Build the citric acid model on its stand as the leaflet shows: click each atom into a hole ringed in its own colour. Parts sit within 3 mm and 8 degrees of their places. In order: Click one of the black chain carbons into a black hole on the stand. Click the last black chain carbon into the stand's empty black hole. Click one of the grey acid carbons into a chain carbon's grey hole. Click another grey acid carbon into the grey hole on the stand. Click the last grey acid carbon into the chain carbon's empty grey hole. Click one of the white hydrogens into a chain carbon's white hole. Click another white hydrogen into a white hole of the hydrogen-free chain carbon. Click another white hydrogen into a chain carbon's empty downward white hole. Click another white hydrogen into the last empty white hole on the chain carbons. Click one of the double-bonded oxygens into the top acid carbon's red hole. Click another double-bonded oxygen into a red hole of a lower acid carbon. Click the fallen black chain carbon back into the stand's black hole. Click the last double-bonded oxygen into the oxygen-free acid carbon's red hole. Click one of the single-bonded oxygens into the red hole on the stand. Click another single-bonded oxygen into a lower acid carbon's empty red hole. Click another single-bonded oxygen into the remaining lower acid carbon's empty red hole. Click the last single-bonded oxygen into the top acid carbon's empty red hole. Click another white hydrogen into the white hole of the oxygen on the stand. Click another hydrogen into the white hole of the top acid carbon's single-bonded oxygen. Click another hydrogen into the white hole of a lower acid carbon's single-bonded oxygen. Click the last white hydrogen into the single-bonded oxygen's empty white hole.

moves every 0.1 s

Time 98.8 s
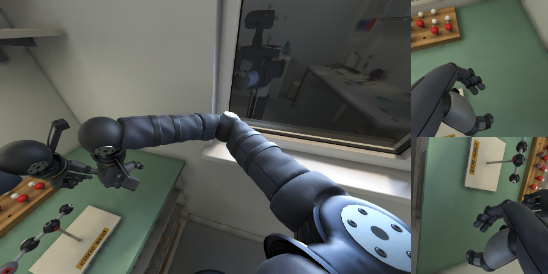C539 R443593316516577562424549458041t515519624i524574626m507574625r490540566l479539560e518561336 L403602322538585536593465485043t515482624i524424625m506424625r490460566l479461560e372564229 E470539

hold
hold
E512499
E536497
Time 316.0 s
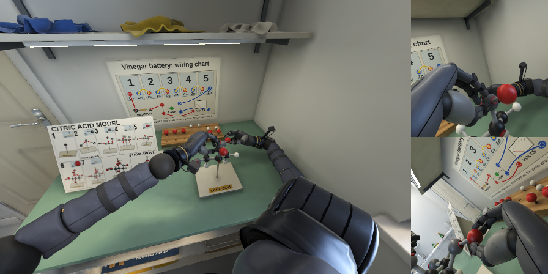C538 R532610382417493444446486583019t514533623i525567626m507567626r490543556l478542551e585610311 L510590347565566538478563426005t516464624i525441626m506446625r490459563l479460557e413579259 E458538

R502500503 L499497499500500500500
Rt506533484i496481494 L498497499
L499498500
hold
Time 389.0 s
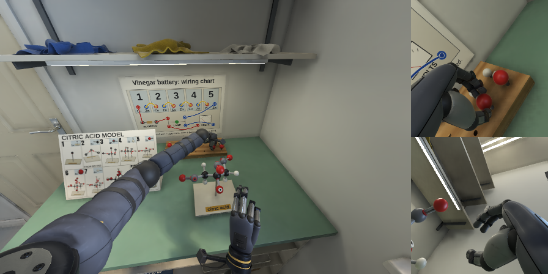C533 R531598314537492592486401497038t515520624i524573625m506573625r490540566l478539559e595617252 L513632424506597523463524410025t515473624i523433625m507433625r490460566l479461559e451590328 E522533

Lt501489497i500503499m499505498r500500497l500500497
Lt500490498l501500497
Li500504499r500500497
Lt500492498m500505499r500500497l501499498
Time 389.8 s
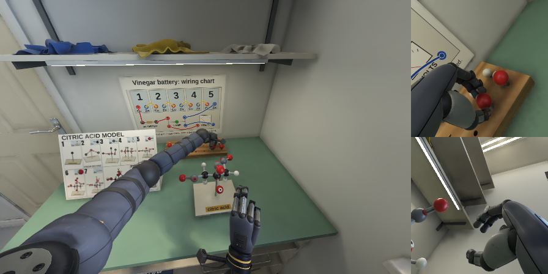C533 R531598314537492592486401497038t515520624i524573625m506573625r490540566l478539559e595617252 L513632424506597523463524410023t515471624i523433625m506434626r490460560l479460554e451589328 E522533

L500485500r500499498l500499498
L499481500
L500482500
L500488500r499499498l500499499
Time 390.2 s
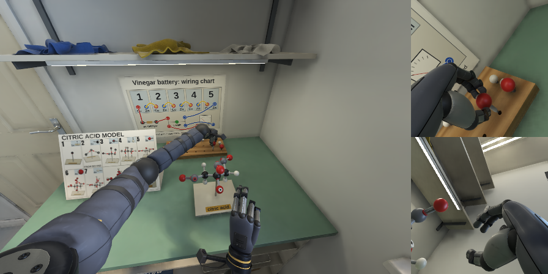C533 R531598314537492592486401497038t515520624i524573625m506573625r490540566l478539559e595617252 L513624424506597523463524410023t515471624i523433625m506434626r491459558l479459552e450587329 E522533

hold
hold
Lr500498499l500499499
R501498500t500504500i500496500m500497500 L501499499
R503489503502503497500t500505500i500495500m500496500 L505493495499502499500
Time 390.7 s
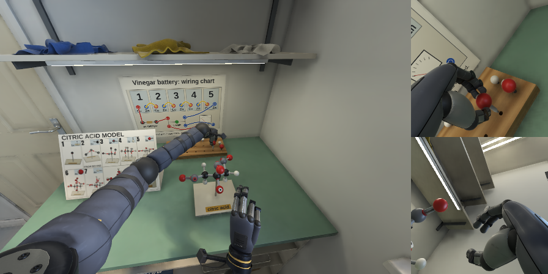C533 R531597314537492592486401497037t515521624i524573625m506572625r490540566l478539559e595616252 L513624424506597523463524410023t515471624i523433625m506434626r490457556l478458551e449587329 E522533

R506479507504507493500t500505500m500496500 L512487491498505498500
R509467512506511489500t500504500i500495500m500496500e504486515 L521483485498508497500
R512457515508515487500t500504500i500495500m500496500e504481520 L529483478498510496500
R515451517511519487500t500504500i500495500m500496500e502480521 L537482472497513495500
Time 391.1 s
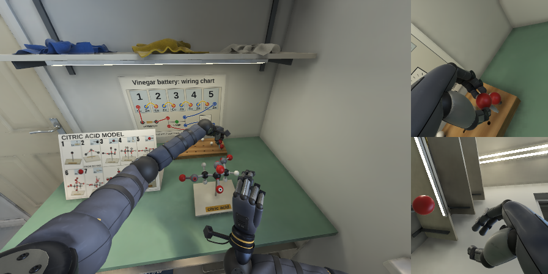C533 R535583319549478584471405492025t515527624i524566625m506567625r490540566l478539559e597611258 L522617417512597520454523414023t515471624i523433625m506434626r490457556l478458551e449586329 E522533

R516449517512522486500t500504500i500495500m500496500e501479521 L543483468496514494500
R517453517512524486500t500504500i500495500m500496500e501478520 L546484467497514493500
R518458517513524486500t500504500i500495500m500496500e501477518 L546485466498514493500
R518466516513524486500t500504500i500495500m500496500e503478514 L545487466498514494500
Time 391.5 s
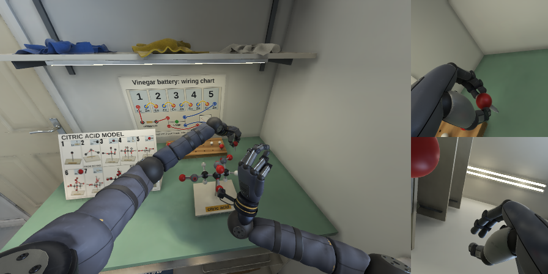C533 R544560326568449553446417489013t515532624i524559625m506561625r490540566l478539559e597601266 L544609401526596511438525426023t515471624i523433625m506434626r490457556l478458551e454586329 E522533

R518471515513523485500t500504500m500496500e505479511 L544488466497514494500
R520474515513522484500t500504500m500496500e509478508 L539488468498512494500
R523476514512522483500t500508498i499496499m500497499r500500499e512476506 L534489472498510494500
R525478512512521483500t499502500i499500500m500498500r499500500 L528491476498509495500
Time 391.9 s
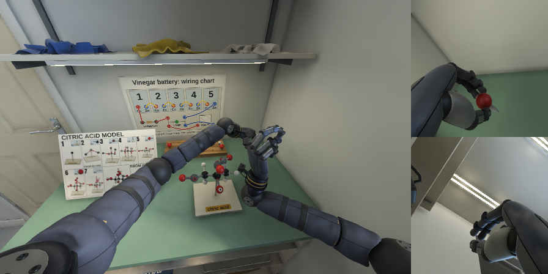C533 R553548331565426517425434497003t516539624i524555625m506557624r490540566l478539559e601592270 L561605387535594502428529437023t515471624i523433625m506434626r490457556l478458551e461587328 E522533

R527480510511521482500t500509497i499495498m500496498r500500499l501500499 L523492479499508496500
R529482509510521481500t500498501i500501501m500500501r500500501l501500500 L517494484499506497500
R530485509510521481500 L512496488499504498500
R528488512509522482500i500503501l500500501 L506498494
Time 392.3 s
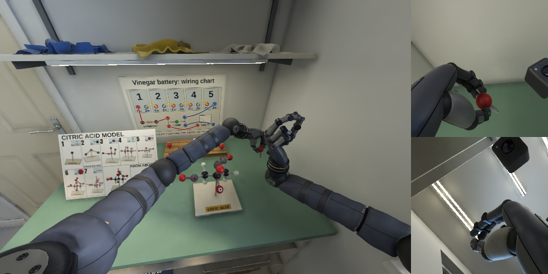C533 R565540334541410486411457515003t515538624i524556626m506556625r490540566l479539559e608582269 L567602381539592498424531443023t515471624i523433625m506434626r490457556l478458551e465587328 E522533

R525491515508522482500
R521494516508521483500
R518496516507519485500
R515497514505517487500
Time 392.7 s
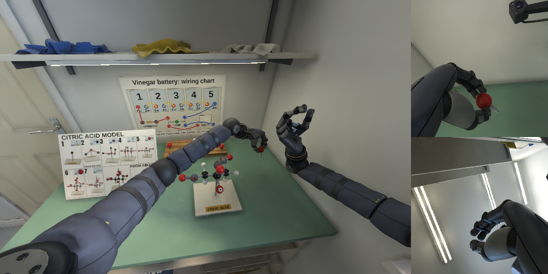C533 R573538340511406468411476539004t515537624i523556626m506556625r490540566l479539560e610575269 L568602381539592498424531442023t515471624i523433625m506434626r490457556l478458551e465587327 E522533

R513498511504514489500
R510499508503510492500
R507499505501507494500
R503499503500504497500
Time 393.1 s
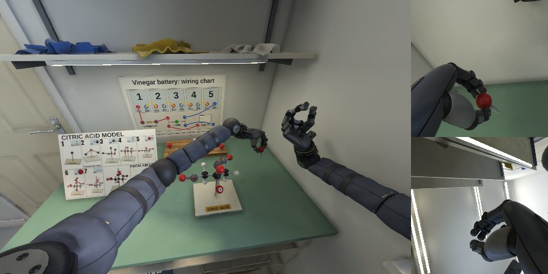C533 R576537343495407464415484551004t515537624i523556626m506556625r490540566l479539560e611572270 L568602381539592498424531442023t515471624i523433625m506434626r490457556l478458551e465587327 E522533

hold
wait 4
R500500499
hold
R500500499
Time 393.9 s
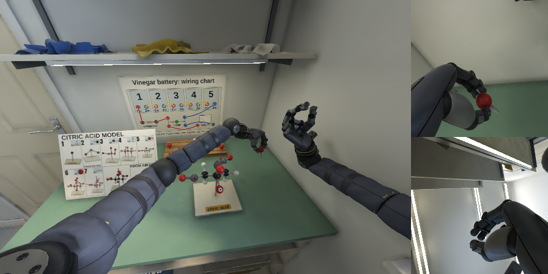C533 R576537343495407464416484551004t515537624i523556626m506556625r490540566l479539560e611572269 L568602381539592498424531442023t515471624i523433625m506434626r490457556l478458551e465587327 E522533

hold
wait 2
B500500508
B500500521
B500500537
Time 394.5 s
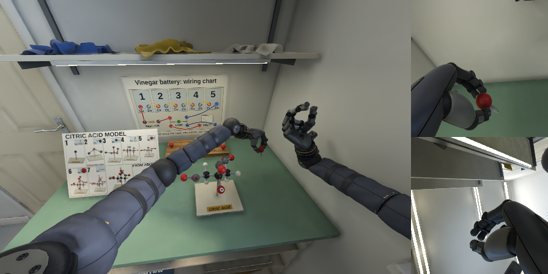C533 R576537343495407464416484551004t515537624i523556626m506556625r490540566l479539560e610572270 L567602381538592498424531442023t515471624i523433625m506434626r490457556l478458551e465587328 E522533

R496499501 L497500502 B500500550
L496499502 B500500560
R497499501 B500500567
L499499499 B500500571
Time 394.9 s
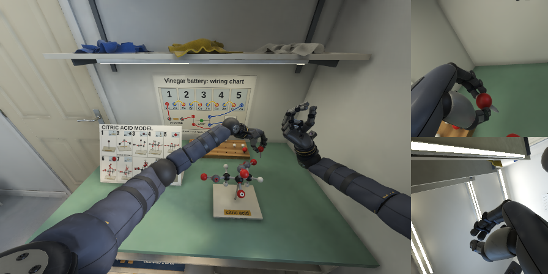C533 R576537343495407464416484551004t515537624i523556626m506556625r490540566l479539560e611572269 L567602381539592498424531442023t515471624i523433625m506434626r490457556l478458551e465587327 E522533

B500500572
B500500570
Lt500493499i499505499m500506498 B500500565
B500500556
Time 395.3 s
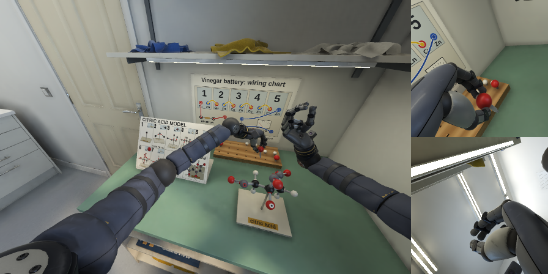C533 R576537343495407464415484551004t515537624i523556626m506556625r490540566l479539560e611572269 L567602381539592498424531442023t515471624i523433625m506434625r490457556l478458551e465587327 E522533

R501500499 B500500544
Lt500491498i500503499m500504498 B500500530
R503500498 L502500499 B500500515
R503500498 L503500498
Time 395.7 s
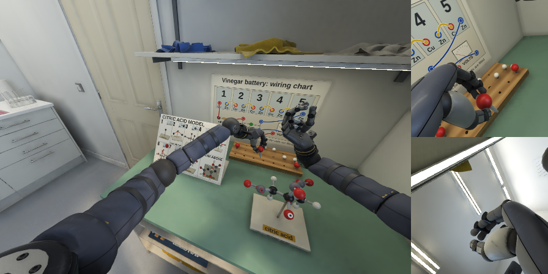C533 R576537343495407464415484551004t515537624i523556626m506556625r490540566l479539560e611572269 L567602381539592498424531442023t515472625i523434625m506435625r490457556l478458551e465587327 E522533

hold
hold
hold
hold
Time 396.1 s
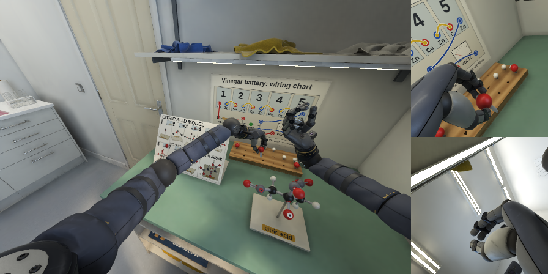C533 R576537343495407464416484551004t515537624i523556626m506556625r490540566l479539560e611572269 L568602381539592498424531442023t515472625i523434625m506434625r490457556l478458551e465587327 E522533

hold
hold
R501501500500501500500 L500500499
R506505501500504497500 L501499495498502497500
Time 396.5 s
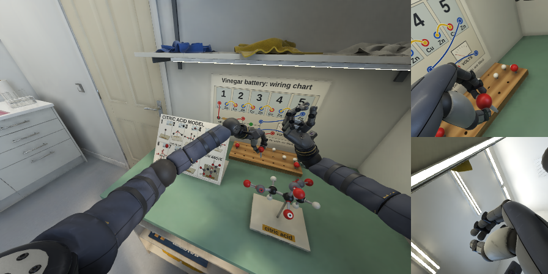C533 R576537343495407464416484552004t515537624i523556626m506556625r490540566l479539560e611572269 L568602381539592498424531442023t515472625i523434625m506434625r490457556l478458551e465587327 E522533

R513512502499509494500 L502497490497504493500
R521519502499514490500 L504495483495506489500
R527526502499518488500 L506494476493508486500
R533533501499522486500 L507493469491509482500
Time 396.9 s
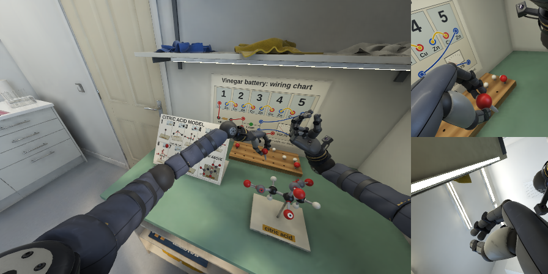C533 R584545344476408468426496567004t515537624i523556626m506556625r490540566l479539560e615573265 L570600373552585488425538446023t515472625i523434625m506434625r490457556l478458551e463593325 E522533

R535540500500524484500 L508493466490510479500
R536545498500524483500 L508493465489510479500
R535548496500524483500 L509494466490509479500
R535549493501523482500 L509498469491507481500
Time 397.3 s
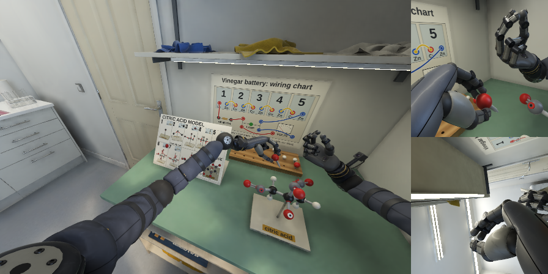C533 R598565344445418482456511589004t515537624i523556626m506556625r490540566l479539560e621576256 L574596358571562468432553450023t515472625i523434625m506434625r490457556l478458551e462606318 E522533

R534550491501522481500 L508501474492505484500
R532551489501521480500 L507502481493504488500
R530552488501520480500 L507504486495503491500
R526552487502517480500 L507506489497501495500
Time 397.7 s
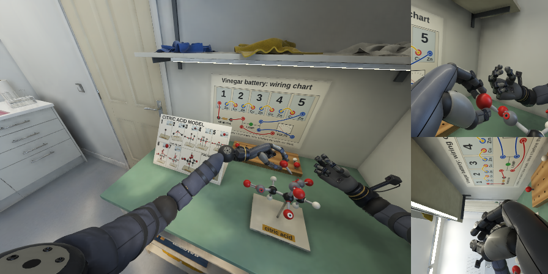C533 R611588341421439503490517598004t515537624i523556626m506556625r490540566l479539560e625581249 L578597348580544458439560448023t515472625i523434625m506434625r490457556l478458551e466614310 E522533

R522551487502515479500 L507507491
R516547489501511480500 L504504495
R511541491501507481500
R504531496502504484500
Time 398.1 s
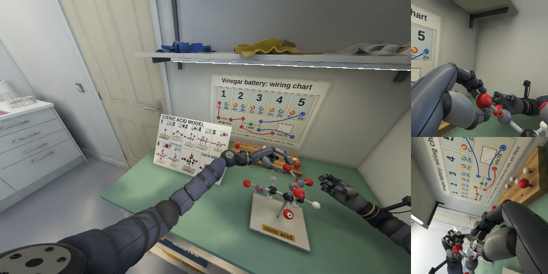C533 R618610336408465516512514598004t515537624i523556626m506556625r490540566l479539560e624586246 L580598346580542458440561448023t515472625i523434625m506434625r490457556l478458551e467616308 E522533

R498521500503502487500e495502509
R492510502502500492500
R489501502 L500500500
R491498501 Lt501491498m500504499
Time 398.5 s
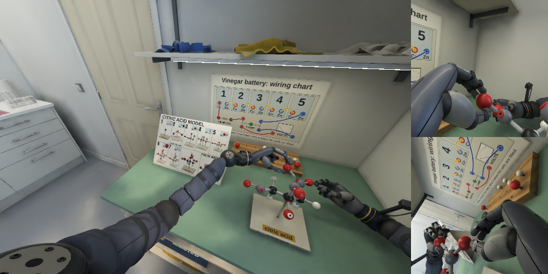C533 R616616337404476517515509598004t515537624i523556626m506556625r490540566l479539560e624586247 L580598346580542458440561447023t515472625i523434625m506434625r490457556l478458551e468616307 E522533

hold
hold
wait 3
L499500500
hold
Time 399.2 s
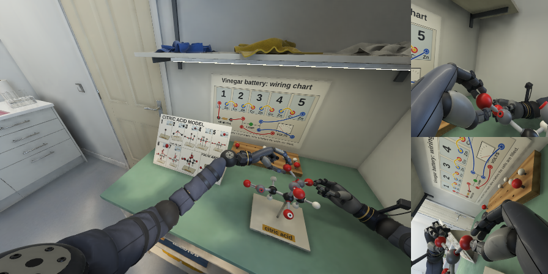C533 R615615337404476517515509598004t515537624i523556626m506556625r490540566l479539560e624585247 L580599346580542458440561448023t515472625i523433625m506434625r490457556l478458551e468616308 E522533

hold
hold
R493499501 L501500499499502502500
R488497503 L503501498498503503500
R488496502 L503502498
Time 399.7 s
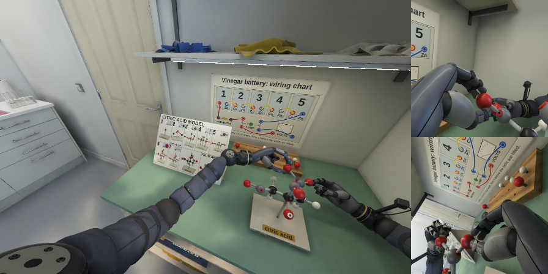C533 R612615337404476517515510598004t515537624i523556626m506556625r490540566l479539560e625584246 L580599346578543455438559448023t515472625i523433625m506434625r490457556l478458551e468615309 E522533

R491497501 L503502498
R495499500 L502502497
R497499500 L502502497
L501502498
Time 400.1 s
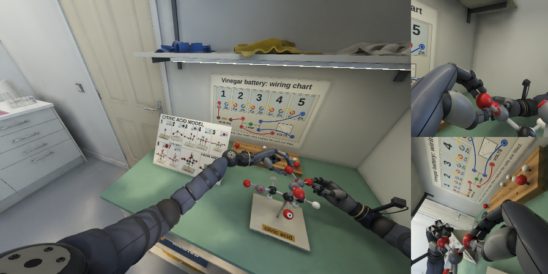C533 R610614338404476517515510598004t515537624i523556626m506556625r490540566l479539560e625583245 L581600345578544455437558448023t515472625i523433625m506434625r490457556l478458551e468615308 E522533

L501501498
hold
hold
L499500500
